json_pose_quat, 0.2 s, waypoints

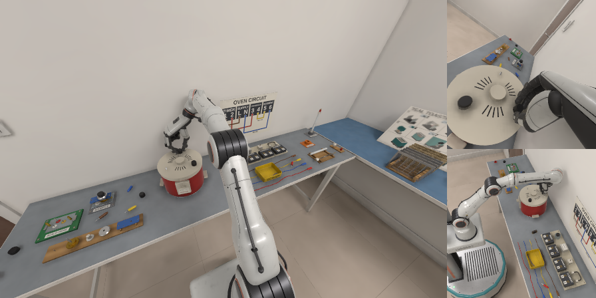R 717 98 175, -1 0 -100, 3 100 0, 17, tips 21 47 176, 33 87 177, 9 84 178, -14 57 87, -30 57 78. Camera 23 123 682, 73 -30 -61, -38 -92 0
{"arm": {"position": [0.717, 0.098, 0.175], "rotation": [0.006, -0.017, -1.000, 0.000], "gripper": 0.017, "thumb": [0.021, 0.047, 0.176], "index": [0.033, 0.087, 0.177], "middle": [0.009, 0.084, 0.178], "ring": [-0.014, 0.057, 0.087], "little": [-0.030, 0.057, 0.078]}}

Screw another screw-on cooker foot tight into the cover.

{"arm": {"position": [0.716, 0.099, 0.174], "rotation": [0.006, -0.157, -0.988, 0.000], "gripper": 0.001, "thumb": [0.023, 0.068, 0.169], "index": [0.032, 0.077, 0.175], "middle": [0.008, 0.074, 0.173], "ring": [-0.014, 0.058, 0.083], "little": [-0.030, 0.058, 0.075]}}
